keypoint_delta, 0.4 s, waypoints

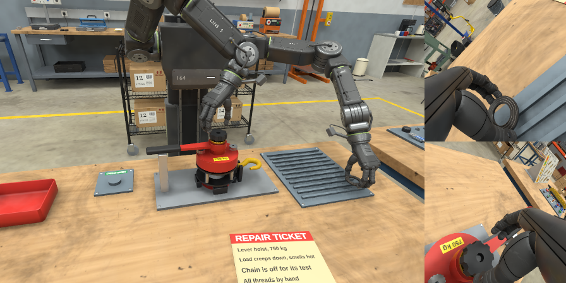R 27 296 631, 0 100 0, -75 0 -66, 60, tips 12 3 105, 21 76 105, 5 76 105, -8 33 55, -18 33 50. L 466 456 609, 0 100 0, -25 0 97, 45, tips 13 -5 105, 20 -63 106, 5 -63 105, -8 -33 50, -17 -33 45. Base. Camera 508, 2 49 87, 100 -4 0

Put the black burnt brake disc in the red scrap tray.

R432481482484500519516500480t500500500i500501500m500501500l500500500 L419446497507501487493501514t501486500i499507499m500506499r500500499l500500499 B500500500
